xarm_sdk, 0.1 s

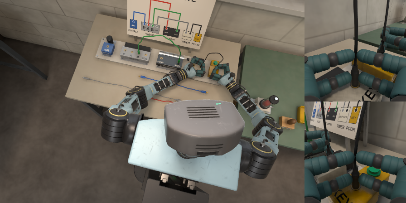R 594 -146 83, 67 74 1, 74 -67 0, 1, tips 19 -9 107, 19 9 107, -19 12 107, -19 -12 108. L 595 -84 81, 67 -74 0, -74 -67 -1, 1, tips 19 9 108, 19 -8 108, -19 -12 108, -19 12 108. Base. Camera 2 93 1136, 27 6 -96, 24 -97 0
right.set_servo_cartesian([594.2, -145.5, 83.1, -22.2, -89.7, -110.2])
right.set_gripper_position(7)
right.move_thumb(18.6, -8.5, 107.4)
right.move_index(18.6, 8.6, 107.4)
right.move_middle(-18.6, 12.0, 107.5)
right.move_ring(-18.6, -11.7, 107.5)
left.set_servo_cartesian([594.7, -83.7, 81.2, -101.8, -89.7, -126.3])
left.set_gripper_position(11)
left.move_thumb(18.6, 9.3, 108.0)
left.move_index(18.6, -8.3, 108.0)
left.move_middle(-18.6, -12.4, 108.3)
left.move_ring(-18.6, 11.9, 108.0)
base.move(0.0, 0.0, 0.0)

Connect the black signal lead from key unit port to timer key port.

right.set_servo_cartesian([593.9, -145.8, 83.6, -33.4, -89.8, -98.9])
right.set_gripper_position(187)
right.move_thumb(18.6, -20.8, 108.5)
right.move_index(18.6, 20.6, 108.8)
right.move_middle(-18.6, 20.7, 109.1)
right.move_ring(-18.6, -20.4, 109.2)
left.set_servo_cartesian([594.0, -83.5, 81.4, -85.6, -89.7, -142.6])
left.set_gripper_position(177)
left.move_thumb(18.6, 20.0, 109.1)
left.move_index(18.6, -19.6, 108.8)
left.move_middle(-18.6, -19.9, 108.9)
left.move_ring(-18.6, 20.6, 109.0)
base.move(0.0, 0.1, 0.0)
